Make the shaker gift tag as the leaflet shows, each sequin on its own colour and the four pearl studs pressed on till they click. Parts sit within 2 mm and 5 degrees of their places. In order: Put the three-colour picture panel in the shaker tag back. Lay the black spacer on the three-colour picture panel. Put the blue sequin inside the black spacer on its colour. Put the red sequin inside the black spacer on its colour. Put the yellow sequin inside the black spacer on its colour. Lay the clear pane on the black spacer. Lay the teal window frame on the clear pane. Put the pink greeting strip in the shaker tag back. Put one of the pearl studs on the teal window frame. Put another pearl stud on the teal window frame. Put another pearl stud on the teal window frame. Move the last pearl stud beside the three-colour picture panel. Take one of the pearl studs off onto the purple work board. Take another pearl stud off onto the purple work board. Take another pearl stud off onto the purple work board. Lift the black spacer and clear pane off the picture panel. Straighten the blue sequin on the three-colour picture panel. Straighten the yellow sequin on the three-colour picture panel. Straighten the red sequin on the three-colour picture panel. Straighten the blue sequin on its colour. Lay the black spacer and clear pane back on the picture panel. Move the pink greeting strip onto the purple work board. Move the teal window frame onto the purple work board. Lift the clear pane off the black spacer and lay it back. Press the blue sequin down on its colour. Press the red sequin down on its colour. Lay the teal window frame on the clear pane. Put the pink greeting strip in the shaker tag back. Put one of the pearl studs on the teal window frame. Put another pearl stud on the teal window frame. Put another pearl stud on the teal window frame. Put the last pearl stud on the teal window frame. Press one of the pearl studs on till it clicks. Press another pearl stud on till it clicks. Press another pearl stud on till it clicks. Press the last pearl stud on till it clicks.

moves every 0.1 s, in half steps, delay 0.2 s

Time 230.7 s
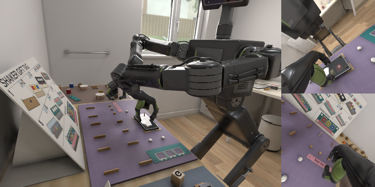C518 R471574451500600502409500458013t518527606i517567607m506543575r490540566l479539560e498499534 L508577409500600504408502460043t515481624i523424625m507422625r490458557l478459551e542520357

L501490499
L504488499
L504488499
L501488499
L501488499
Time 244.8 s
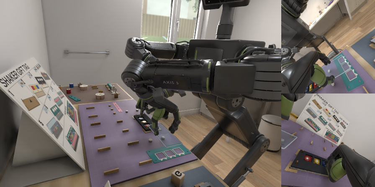C518 R504578417464592487408463485000t521544580i517548625m506544574r490540566l477538559e492508468 L522569371500600504408502460043t515481624i523425625m507422625r490457556l478459551e563512332

hold
R501500501
hold
R503500503
Ri500499500
hold
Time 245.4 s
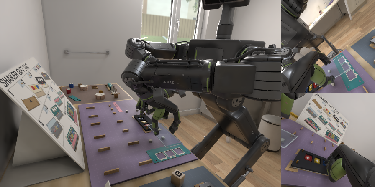C518 R504578417464592487408462485000t521544580i517548625m506544574r490540566l477538559e492508468 L522569371500600504408502460043t515481624i523425625m507422625r490457556l478459551e563512332

hold
R501498501
R501496501
R501490501
R501484501i500499500
R501484501
R501486501i500501500
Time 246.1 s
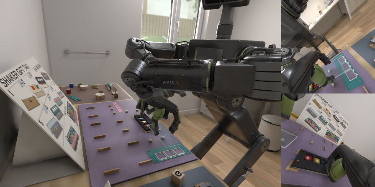C518 R505577417464593487408463485000t521544580i517548624m506544574r490540566l477538559e492507468 L522569371500600504408502460043t515481624i523425625m507422625r490457556l478459551e563512332

Ri500501500
hold
hold
R506496491i500502501
R514496474
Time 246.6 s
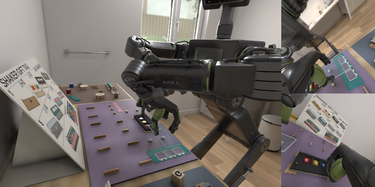C518 R505575417464592487408463485000t521544580i518546624m506544574r490540566l477538559e492506468 L522569371500600504408502460043t515481624i523425625m507422625r490457556l478459551e563512332

R525496449e524500447
R532496430e529516439
R528498440e518532459
R520500463e508538480
R508502486e501532496 Le497500503
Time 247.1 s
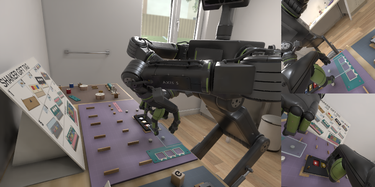C518 R509575407464592487408462485000t521544580i518547624m506544574r490540566l477538559e496507459 L522569371500600504408502460043t515481624i523425625m507422625r490457556l478459551e563513332

R504508499e499532504
R500502503
hold
hold
hold
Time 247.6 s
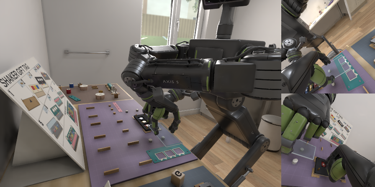C518 R512575402464593487408463485000t521544580i518548624m506544574r490540566l477538559e497515457 L522569371500600504408502460043t515481624i523425625m507422625r490457556l478459551e563512332

hold
R500504503
R501510501497500500500e500520503
R501510501e501526504
R500506503e500512503
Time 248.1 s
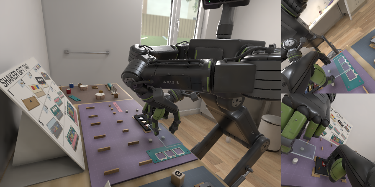C518 R512577402464592487408463485000t521544580i518548624m506544574r490540566l477538559e497515457 L522569371500600504408502460043t515481624i523425625m507422625r490457556l478459551e563512332

R500504503
hold
Ri499500500
R500502503
R499502504
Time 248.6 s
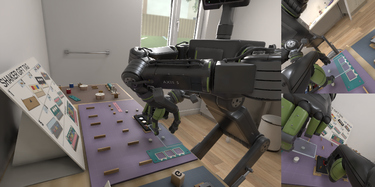C518 R512578402464592486408462486000t521544580i517548625m506544574r490540566l477538559e497518458 L522569371500600504408502460043t515481624i523425625m507422625r490457556l478459551e563512332

R497502506
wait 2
R500500503
R500496503e503486494
R500490503
R500486503
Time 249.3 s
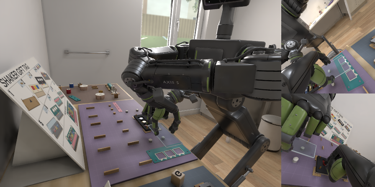C518 R511578402464592486408462486000t521544580i517548625m506544574r490540566l477538559e497518458 L522569371500600504408502460043t515481624i523425625m507422625r490457556l478459551e563512332

R503484503
R503484503
hold
R499494501
hold
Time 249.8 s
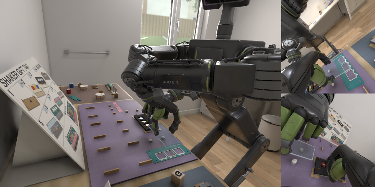C518 R511575402464592486408463486000t521544580i517548625m506544574r490540566l477538559e497515458 L522569371500600504408502460043t515481624i523425625m507422625r490457556l478459551e563512332

hold
hold
R493486513501500499500e493478510
R482476530504496496500e483462534
R462478553508492489500
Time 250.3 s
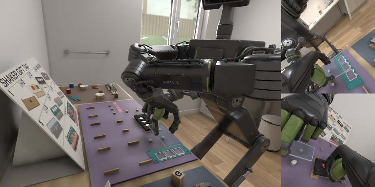C518 R511575402465593486408463486000t521544580i517548625m506544574r490540566l477538559e497514458 L522569371500600504408502460043t515481624i523425625m507422625r490457556l478459551e563512332

R448484573511488483500
R438490585511486480500
R436494588513486479500
R437496587513486479500
R437496587511486480500
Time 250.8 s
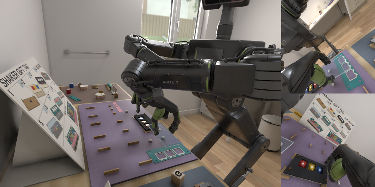C518 R499571419478597492406477474000t521544580i517548625m506544574r490540566l477538559e489503481 L522569371500600504408502460043t515481624i523425625m507422625r490457556l478459551e563512332

R438492585510486479500
R443488578508486480500
R457490558506490486500
R473494536504494493500
R487496516503498497500
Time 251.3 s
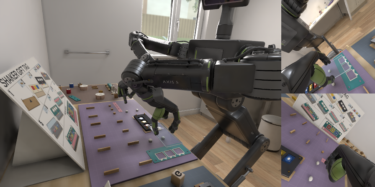C518 R483569441497600500408497461000t521544580i517548625m506544574r490540566l477538559e492497520 L522569371500600504408502460043t515481624i523425625m507422625r490457556l478459551e563512332

hold
hold
hold
hold
hold
R503498500
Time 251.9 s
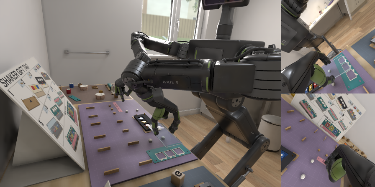C518 R480569444499600501409500460000t521544580i517548625m506544574r490540566l477538559e495496527 L522569371500600504408502460043t515481624i523425625m507422625r490457556l478459551e563512332

hold
hold
R503498500t500500502i499503501
Rt499498518i498517504
Rt497481538i497538504l501500500
Rt496458540i499549499
Rt496448524i500540495l501501500
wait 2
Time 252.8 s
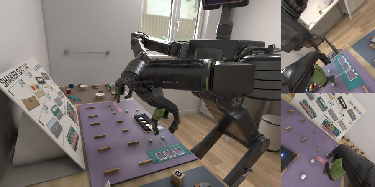C518 R481569444499600501409500460021t518527617i514583629m506544574r490540566l478538559e495496527 L522569371500600504408502460043t515481624i523425625m507422625r490457556l478459551e563512332

Rt499494498
Ri500501500
hold
Rt500499500
hold
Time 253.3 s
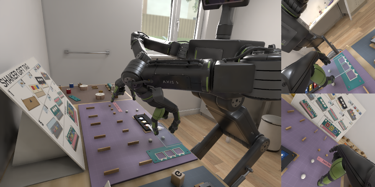C518 R481569444499600501409500460071t515489623i515606623m506544574r490540566l478539559e495496527 L522569371500600504408502460043t515481624i523425625m507422625r490457556l478459551e563512332

hold
hold
hold
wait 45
R494498506t500509501i500485502 L497498514
R486498514500498500500t500511501i500482498 L492500531
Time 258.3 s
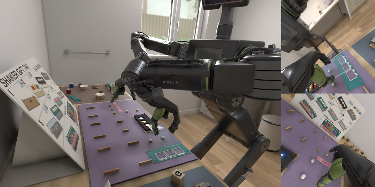C518 R481569444499600501409500460072t515488623i515606624m506544574r490540566l478539559e495496527 L522569371500600504408502460043t515481624i523425625m507422625r490457556l478459551e563512332

R472498526t500513501i500485496 L481502560
R461498534499498501500t500510497i501487484 L472502582
R466498531t500511491i501489485 L467500596500498500500
R480498520t501513483i501490489 L467498599e441500563
R492498509i501490496e504494507 L468500598
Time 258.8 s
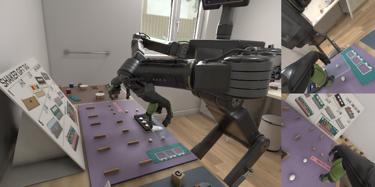C518 R474569450499600501409499459043t515505623i516581615m506544574r490540566l478539559e497498533 L517570385500600504408502460043t515481624i523425625m507422625r490457556l478459551e556514338

Rt501511490i501494499e500492500 L470504588500498503500
Rt501510497i501495500 L478508565
Rt500502500i500499500 L488512541
Rt499500499i500496499m500500497r500500497l501500498 L496510518
Rt500501499i500499500m500500499r499500500l501500500 L501508504
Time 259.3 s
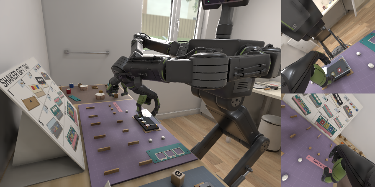C518 R472569451499600501409499458020t517522607i517569607m506544574r490540566l478539559e499497535 L509572408500600504409501459043t515481624i523425625m507422625r490457556l478459551e543514354

Rt500503499m500500501r500500501
Rt501504500 L503502497
Rt500501500i500498500m500500501r501500500
Rt500502499i500497499m500500497r500500497l500500498
Rt500501500i500499500m500500499r500500499l500500501
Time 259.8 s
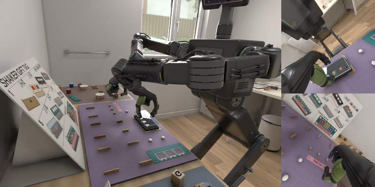C518 R472569451499600501409499458017t517524606i517568607m506544574r490540566l479539559e499497535 L508573409499600504409501459043t515481624i523425625m507422625r490457556l478459551e542516356

Ri500501500m500500501r500500501l500500501
hold
hold
Rt500501500
R503496497
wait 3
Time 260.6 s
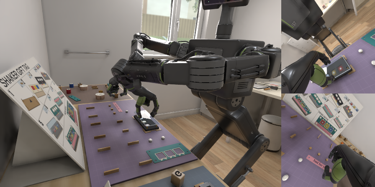C518 R472569451499600501409499458014t517526606i517568607m506543574r490540566l479539560e499497535 L508573409499600504409501459043t515481624i523425625m507422625r490457556l478459551e542516356

L503502500
L503504500499500499500
L503504500
L503504500
L503504500
L501502499
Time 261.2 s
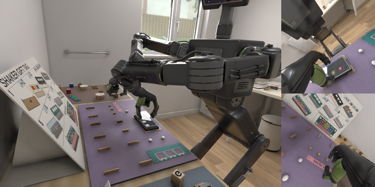C518 R472569451499600501409499458014t517526606i517568607m506543574r490540566l479539560e499497535 L508574409500600503409502459043t515481624i523425625m507422625r490457556l478459551e542516357

L501502499
L503502500
L503502500
L503502500
hold
